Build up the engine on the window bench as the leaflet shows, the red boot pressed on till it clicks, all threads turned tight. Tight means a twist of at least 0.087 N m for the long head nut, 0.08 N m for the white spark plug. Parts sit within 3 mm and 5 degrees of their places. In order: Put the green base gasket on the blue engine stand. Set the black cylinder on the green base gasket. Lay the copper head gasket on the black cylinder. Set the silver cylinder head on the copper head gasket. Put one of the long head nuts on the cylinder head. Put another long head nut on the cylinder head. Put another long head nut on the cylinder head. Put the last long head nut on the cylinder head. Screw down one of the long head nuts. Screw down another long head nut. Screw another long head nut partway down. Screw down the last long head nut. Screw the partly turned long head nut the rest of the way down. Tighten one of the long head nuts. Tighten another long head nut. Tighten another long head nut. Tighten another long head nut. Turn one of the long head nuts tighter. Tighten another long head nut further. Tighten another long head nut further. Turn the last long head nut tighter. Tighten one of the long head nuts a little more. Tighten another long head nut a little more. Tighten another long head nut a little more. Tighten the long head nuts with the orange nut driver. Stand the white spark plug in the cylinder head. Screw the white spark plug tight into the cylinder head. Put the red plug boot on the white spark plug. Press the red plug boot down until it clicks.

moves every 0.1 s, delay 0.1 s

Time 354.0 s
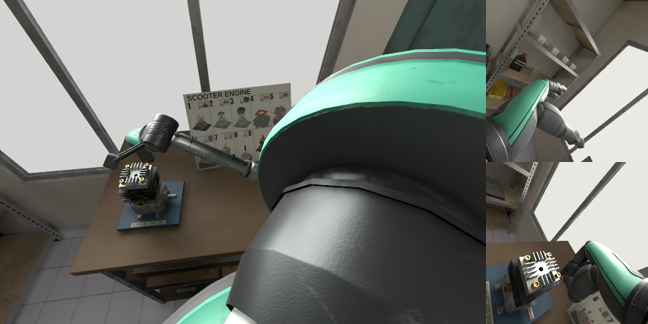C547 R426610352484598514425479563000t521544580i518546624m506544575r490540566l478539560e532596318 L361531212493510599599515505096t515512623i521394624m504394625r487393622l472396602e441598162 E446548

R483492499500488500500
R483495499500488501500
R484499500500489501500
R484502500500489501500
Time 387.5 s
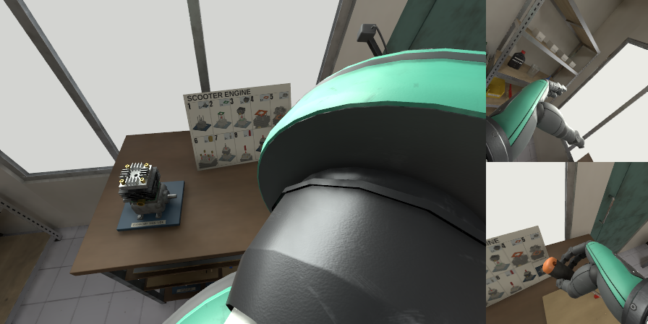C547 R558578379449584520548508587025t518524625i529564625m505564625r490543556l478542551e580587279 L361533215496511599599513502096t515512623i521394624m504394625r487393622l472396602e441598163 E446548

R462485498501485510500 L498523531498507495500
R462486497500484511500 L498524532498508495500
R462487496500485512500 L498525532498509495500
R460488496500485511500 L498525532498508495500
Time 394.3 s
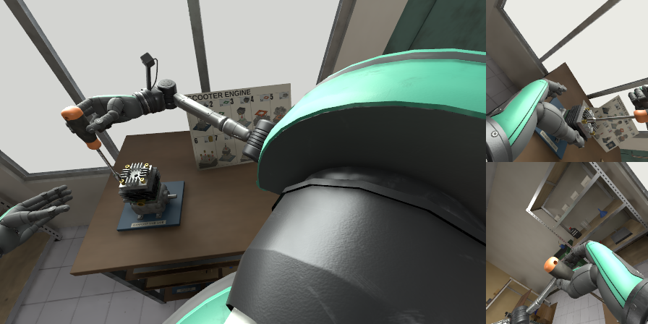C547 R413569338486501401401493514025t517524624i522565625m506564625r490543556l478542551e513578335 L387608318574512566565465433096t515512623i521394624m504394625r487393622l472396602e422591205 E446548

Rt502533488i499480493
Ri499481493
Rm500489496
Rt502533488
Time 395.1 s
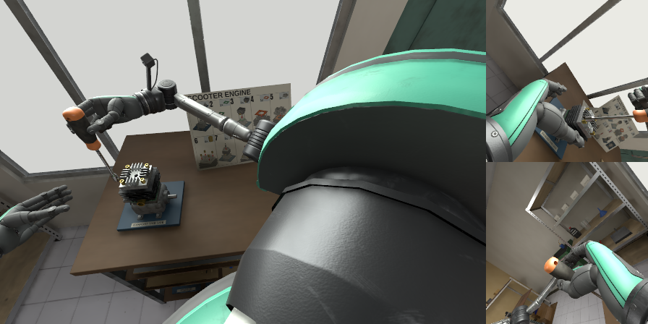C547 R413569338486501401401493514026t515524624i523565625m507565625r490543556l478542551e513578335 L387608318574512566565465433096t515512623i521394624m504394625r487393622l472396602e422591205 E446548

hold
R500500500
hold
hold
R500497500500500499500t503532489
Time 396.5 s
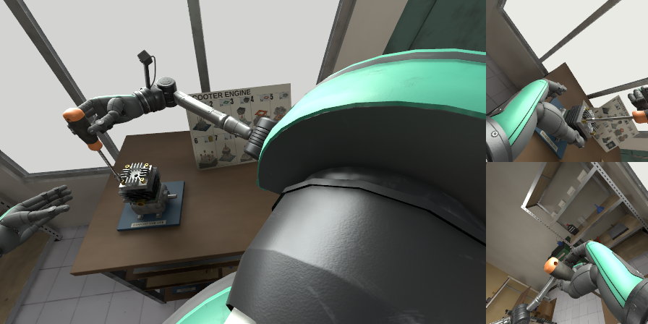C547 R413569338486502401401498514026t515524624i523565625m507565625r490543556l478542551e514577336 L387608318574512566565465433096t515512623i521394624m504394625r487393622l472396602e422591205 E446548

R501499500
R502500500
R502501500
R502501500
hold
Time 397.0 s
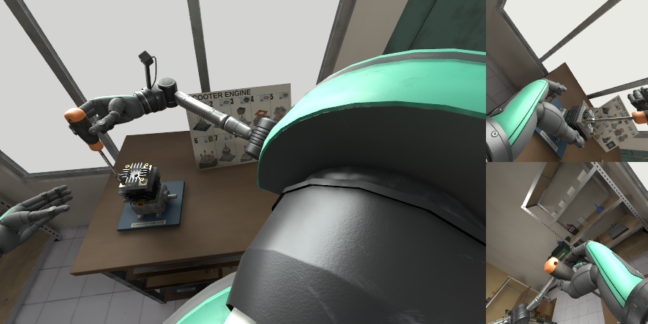C547 R414570338486502401401498514026t515524624i523565625m507565625r490543556l478542551e514577336 L387608318574512566565465433096t515512623i521394624m504394625r487393622l472396602e422591205 E446548

hold
hold
R500501500
R500502500
R500502500
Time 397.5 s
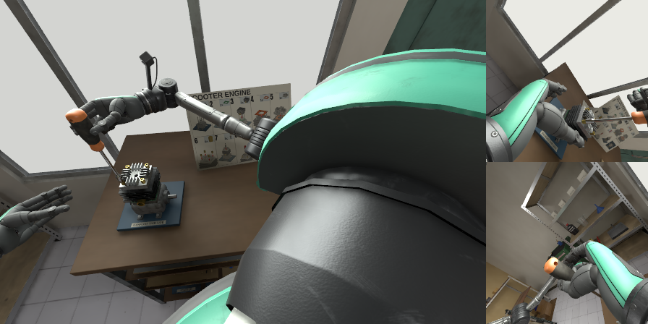C547 R414570338486502401401498514026t515524624i523565625m507565625r490543556l478542551e514578336 L387608318574512566565465433096t515512623i521394624m504394625r487393622l472396602e422591205 E446548

R500502500500501499500
R499502500500504498500
R499502500500507498500
R500501500500509499500
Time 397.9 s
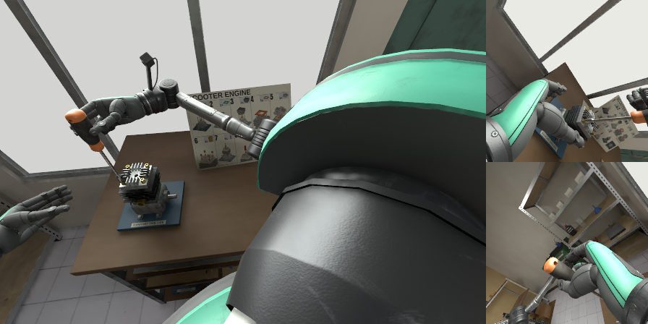C547 R413570338482502402402499518026t515524624i523565625m507565625r490543556l478542551e515578336 L387608318574512566565465433096t515512623i521394624m504394625r487393622l472396602e422591205 E446548

R502501500500510499500
R503501500500510499500e523505499
R502500500500510500500
R502499500500510501500
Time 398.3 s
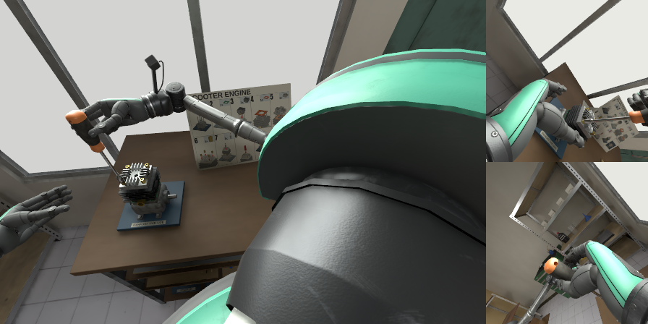C547 R414571338469503405405501531026t515524624i523565625m507565625r490543556l478542551e524581335 L387608318574512566565465433096t515512623i521394624m504394625r487393622l472396602e422591205 E446548

R502499499500510500500
R502499499499510500500
R502499499499510500500
R502499500500510500500
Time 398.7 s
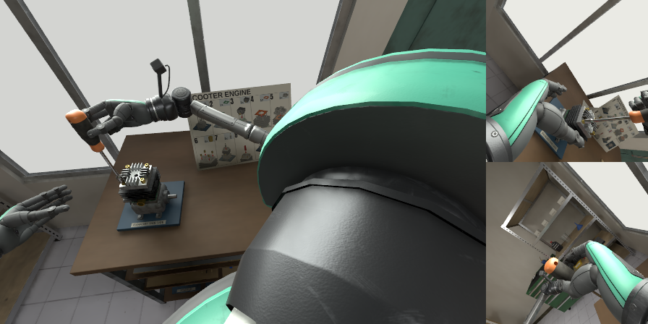C547 R414571338455502411411501545026t515524624i523565625m507565625r490543556l478542551e532582334 L387608318574512566565465433096t515512623i521394624m504394625r487393622l472396602e422591205 E446548

R502499500500509501500
R500499499500499500500
hold
R499500500500499500500t503531489m499487494
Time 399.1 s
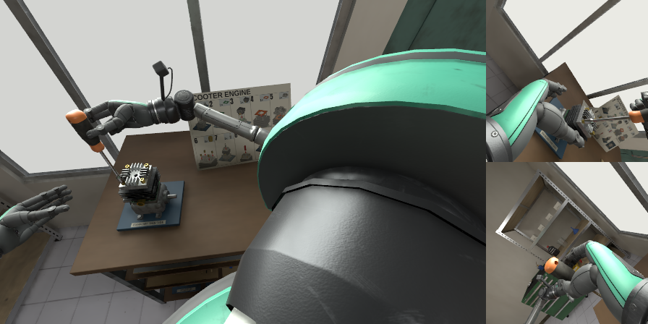C547 R414571338451502413413501549026t514525624i523566625m507566626r490543556l478542551e535583333 L386608318574512566565465433096t515512623i521394624m504394625r487393622l472396602e421591205 E446548

hold
hold
R501500499501503500500
R501500498501506501500
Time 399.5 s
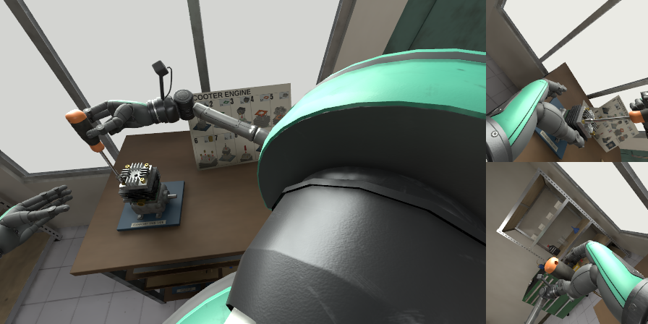C547 R414571338450502413413501550026t514525624i523566626m506566626r490543556l478542551e535583333 L387608318574512566565465433096t515512623i521394624m504394625r487393622l472396602e422591205 E446548

R501500499501507501500
R501500499500506500500
R500499500500499500500
hold
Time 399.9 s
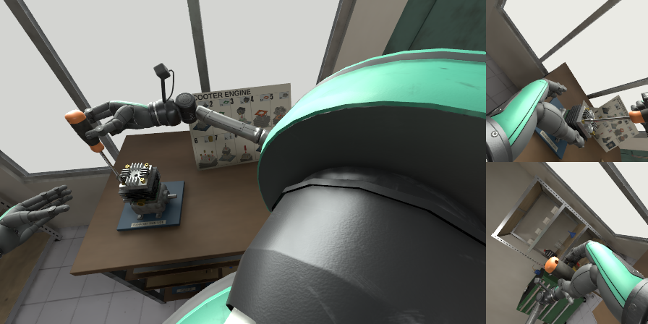C547 R414571337445503417417500555026t514526624i523567626m506567626r490543556l478542551e538583333 L387608318574512566565465433096t515512623i521394624m504394625r487393622l472396602e422591205 E446548

R499500500
hold
Rt503530490m500485494
R500500500500500500500
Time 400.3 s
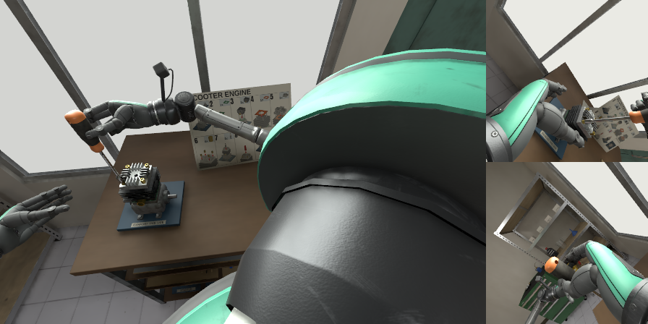C547 R414571337447503415415500553026t514526624i523567626m506567626r490543556l478542551e537583333 L387608318574512566565465433096t515512623i521394624m504394625r487393622l472396602e422591205 E446548

R499500501500496500500
R498499501500493500500
R498498500500494500500
R499496500500496501500
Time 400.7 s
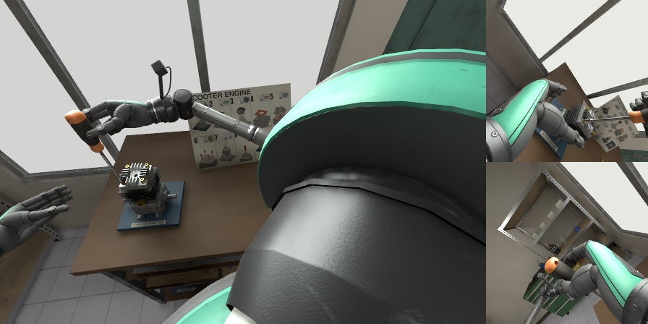C547 R414571337453503412412500547026t514525624i523566625m506566626r490543556l478542551e534583333 L387608318574512566565465433096t515512623i521394624m504394625r487393622l472396602e422591205 E446548

R501491499
R502488500
R504491503501502500500
R507495507500505500500
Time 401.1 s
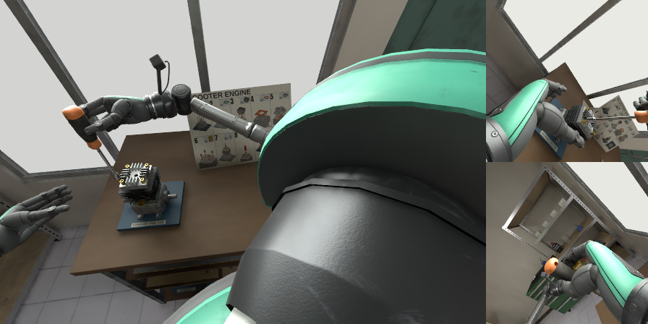C547 R414568337455503411411500545026t514524624i523565625m507565626r490543556l478542551e532582334 L387608318574512566565465433096t515512623i521394624m504394625r487393622l472396602e422591205 E446548

R512498511500508500500
R515499515500511500500
R518499518500513500500
R519499518500514500500
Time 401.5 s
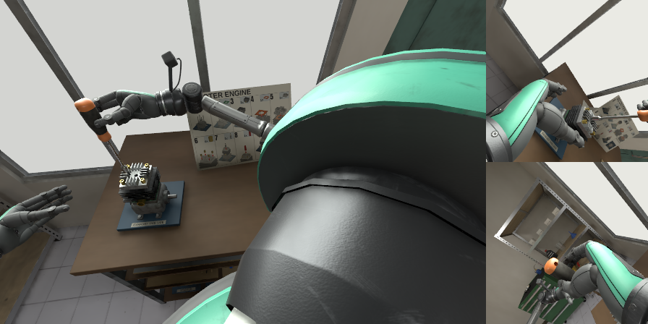C547 R419567343443503418418500557026t514524624i523565625m507565626r490543556l478542551e540581334 L387608318574512566565465433096t515512623i521394624m504394625r487393622l472396602e422591205 E446548

R518500517500513500500e528493497
R516500515500511500500t505532489i499482494m499487494
R511500511500509500500
R507502507500506501500
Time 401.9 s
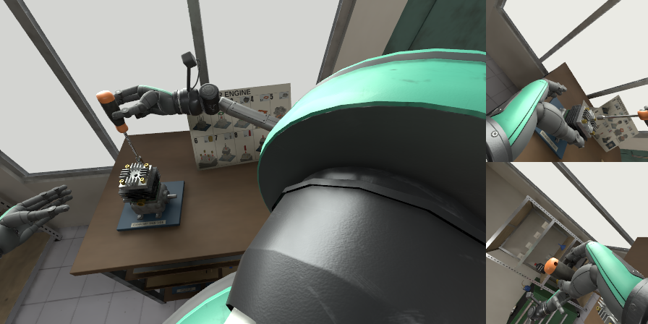C547 R425567351429503430430500571026t514524624i524565625m506565625r490543556l478542551e551579333 L387608318574512566565465433096t515512623i521394624m504394625r487393622l472396602e422591205 E446548

R503505503
R501506500500500500500
hold
R500501500
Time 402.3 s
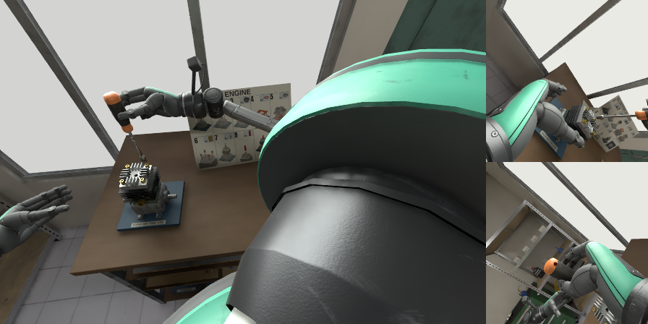C547 R426569352427503432432499573026t514524624i525565625m506565625r490543556l478542551e554580331 L387608318574512566565465433096t515512623i521394624m504394625r487393622l472396602e422591205 E446548

hold
hold
R500500500498500499500
R499500501497500498500
R499500502497500498500
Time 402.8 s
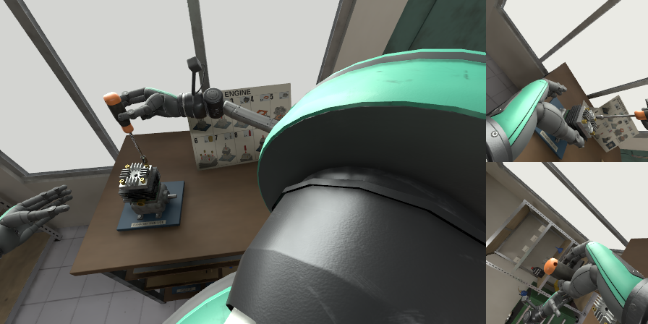C547 R426569352427503432432501573026t514524624i525565625m506565625r490543556l478542551e554580331 L387608318574512566565465433096t515512623i521394624m504394625r487393622l472396602e422591205 E446548

R499500502496500498500t506532489
hold
R500500500
hold
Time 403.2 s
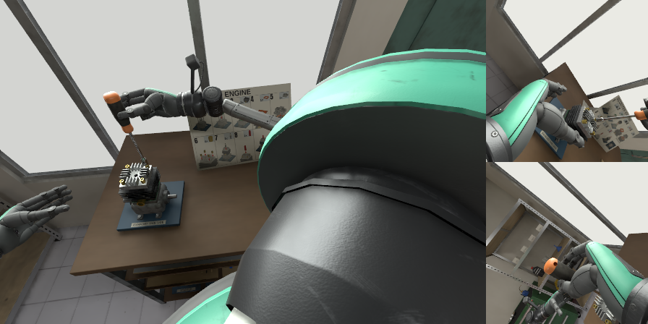C547 R426570353427501432432506573026t515524624i525565625m506565625r490543556l478542551e554578332 L387608318574512566565465433096t515512623i521394624m504394625r487393622l472396602e422591205 E446548

hold
hold
R501500499501500501500
hold
R500501500501500502500
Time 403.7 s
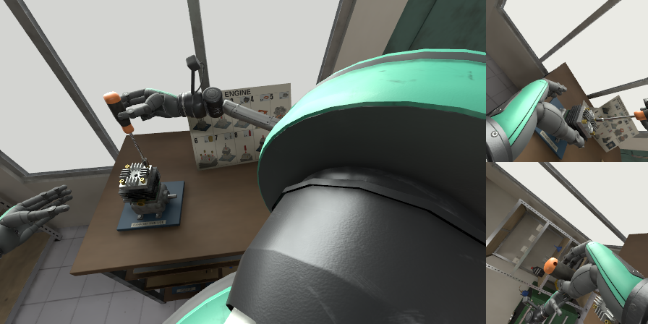C547 R426570353427501432432505573026t515524624i525565625m506565625r490543556l478542551e554578332 L387608318574512566565465433096t515512623i521394624m504394625r487393622l472396602e422591205 E446548

R500500500
hold
hold
hold
hold
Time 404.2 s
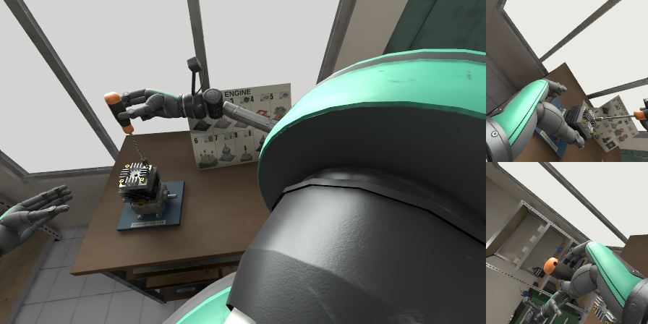C547 R426570353427501432432503573026t515524624i525565625m506565625r490543556l478542551e553580331 L387608318574512566565465433096t515512623i521394624m504394625r487393622l472396602e422591205 E446548

R500500499
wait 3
R500499500
hold
Rt506533488i496482493m500488495
hold
hold
R500499501
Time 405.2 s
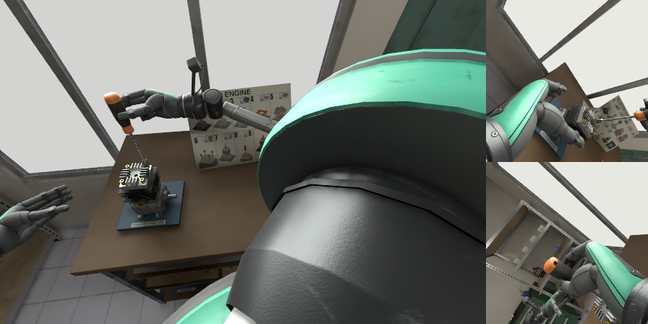C547 R426570353427501432432503573026t516524624i523565625m507565625r490543556l478542551e553580331 L387608318574512566565465433096t515512623i521394624m504394625r487393622l472396602e422591205 E446548

hold
hold
R500500500
hold
hold
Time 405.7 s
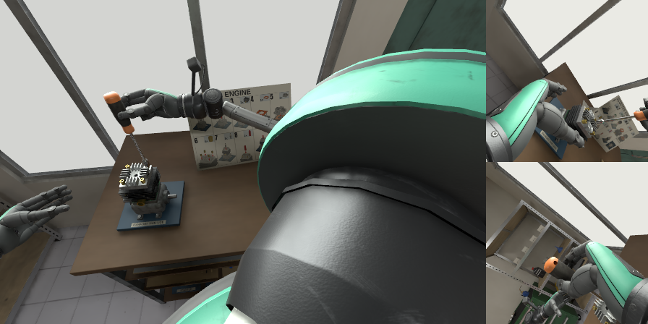C547 R426570353427501432432503573026t516524624i523565625m507565625r490543556l478542551e553580331 L387608318574512566565465433096t515512623i521394624m504394625r487393622l472396602e422591205 E446548

Rt504532489m499489496
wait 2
R500499499501500501500
R500499499502500502500
R501499499503500502500
R501499499503500502500t503532489
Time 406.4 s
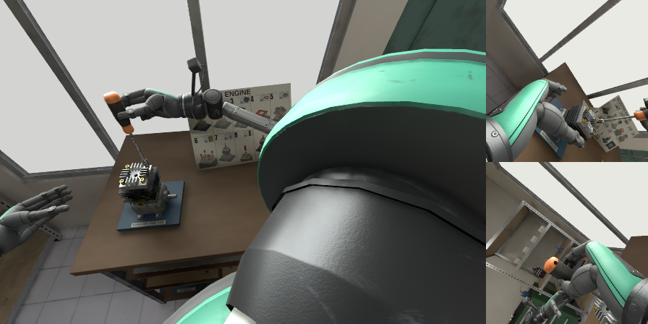C547 R426570353427501432432501573026t516524624i523565625m506565625r490543556l478542551e552581330 L387608318574512566565465433096t515512623i521394624m504394625r487393622l472396602e422591205 E446548

hold
hold
hold
R500500499
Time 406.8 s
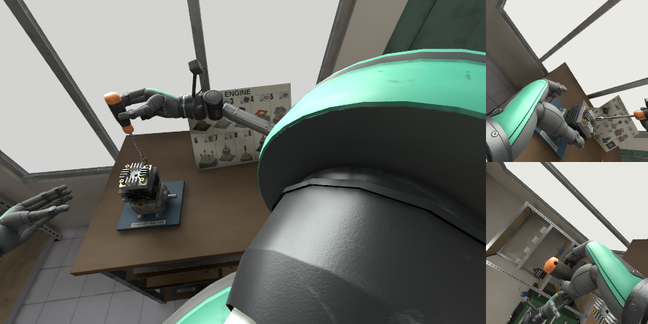C547 R426570353427501432432498573026t516524624i523565625m506565625r490543556l478542551e552582329 L387608318574512566565465433096t515512623i521394624m504394625r487393622l472396602e422591205 E446548

R500501499
R500502499
R500503500500501500500
R500502500500504500500
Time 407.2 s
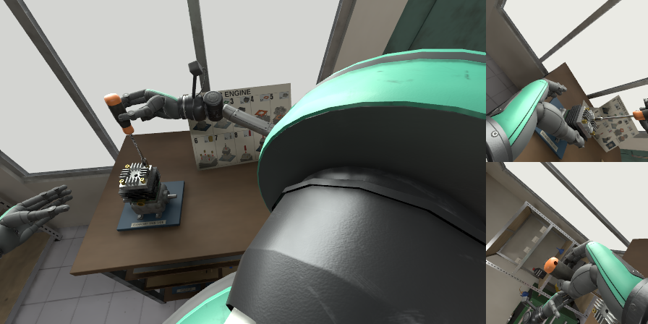C547 R426570353427501432432498573026t516524624i523565625m506565625r490543556l478542551e552583329 L387608318574512566565465433096t515512623i521394624m504394625r487393622l472396602e422591205 E446548

R501502499500507500500
R501501499500508500500t502532489
R501500499500509500500
R501499499500509500500
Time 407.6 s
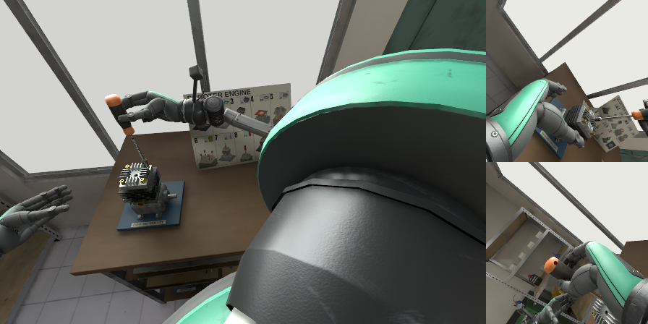C547 R426571353420501440440498580026t516524624i522565625m506565625r490543556l478542551e555582328 L387608318574512566565465433096t515512623i521394624m504394625r487393622l472396602e422591205 E446548

R501499499500509501500
R501499498500508501500
R500498498500508500500
R499497497500508501500
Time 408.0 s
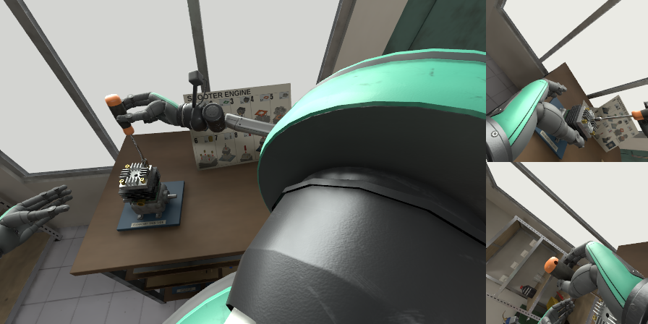C547 R426571353413501450450498587026t515524624i522565625m506565625r490543556l478542551e559577330 L387608318574512566565465433096t515512623i521394624m504394625r487393622l472396602e422591205 E446548

R501500501500497501500e497513492
R501500502500494500500e494525485
hold
R500499499501501500500
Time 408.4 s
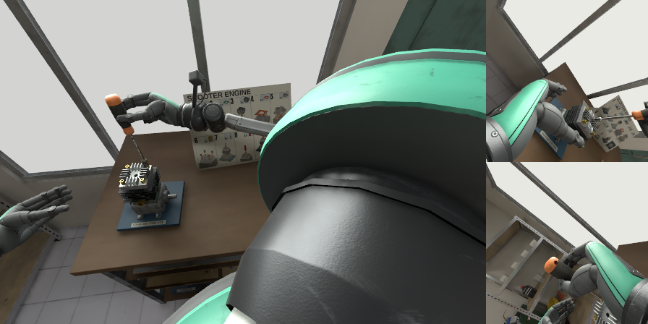C547 R426571353414500449449499586026t515525624i522566625m506565625r490543556l478542551e560576330 L387608318574512566565465433096t515512623i521394624m504394625r487393622l472396602e422591205 E446548

hold
R500500500500502500500
R500499499500504501500
R501499498501504501500
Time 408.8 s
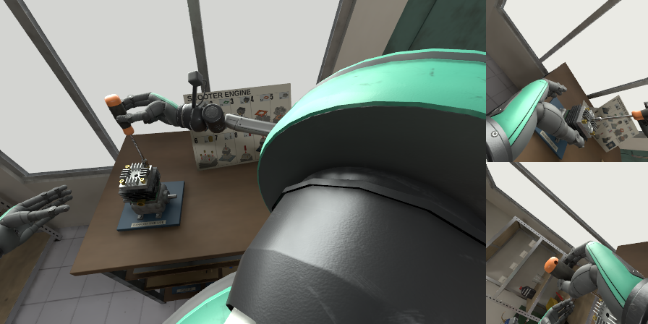C547 R426571353413501451451498587026t515525624i522566625m506565625r490543556l478542551e560575331 L387608318574512566565465433096t515512623i521394624m504394625r487393622l472396602e422591205 E446548

R500499500500499500500
hold
hold
hold
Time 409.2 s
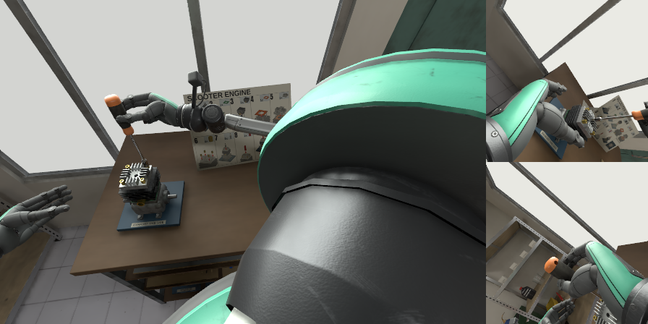C547 R426571353413501450450498587026t515525624i522566625m506565625r490543556l478542551e560575331 L387608318574512566565465433096t515512623i521394624m504394625r487393622l472396602e422591205 E446548

Rt502531489i499481493m500487495
R500499500500500500500
R500500501500496500500
R500499501501493500500
R500498501501494500500
R500496501500496501500
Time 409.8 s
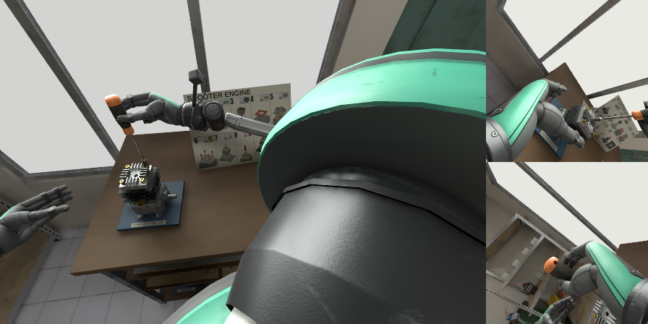C547 R426571353416501445445499584026t516524624i524565625m507565625r490543556l478542551e558579329 L387608318574512566565465433096t515512623i521394624m504394625r487393622l472396602e422591205 E446548

R500493500500498501500
R498491499501499500500
R492491498501497500500
R485494499500495500500
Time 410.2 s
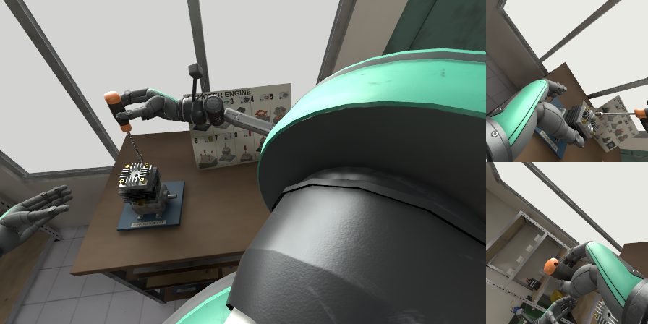C547 R426569353419501442442498581026t513525624i524565625m507566626r490543556l478542551e557579329 L387608318574512566565465433096t515512623i521394624m504394625r487393622l472396602e422591205 E446548

R477498499499494500500
R474500498500493500500
R476502497500493500500
R482503498500495500500t505531489i497483494
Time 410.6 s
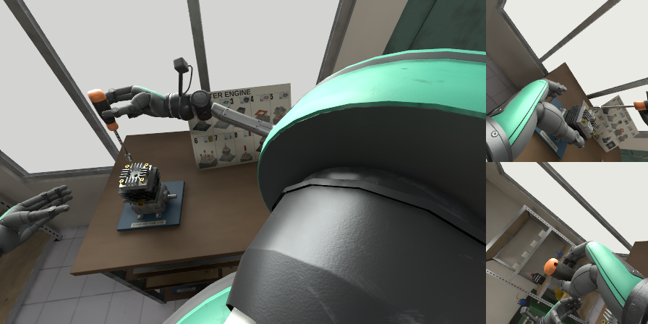C547 R417567352424500435435498576026t513525624i524565625m507566626r490543556l478542551e546582332 L387608318574512566565465433096t515512623i521394624m504394625r487393622l472396602e422591205 E446548

R490505499500497500500
R497506499
hold
Rt506532489
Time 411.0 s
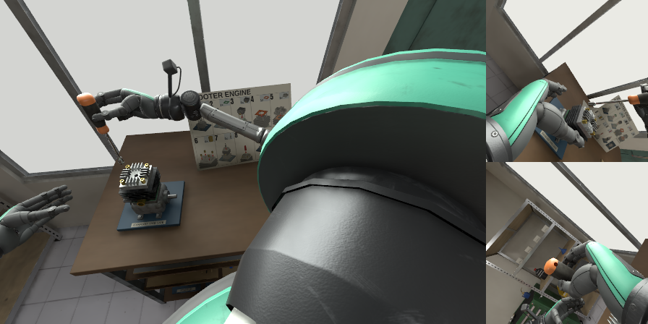C547 R412570351428500431431498572026t514525624i524565625m507566626r490543556l478542551e539584332 L387608318574512566565465433096t515512623i521394624m504394625r487393622l472396602e422591205 E446548

hold
hold
R500499500500500498500
R500499500499500497500
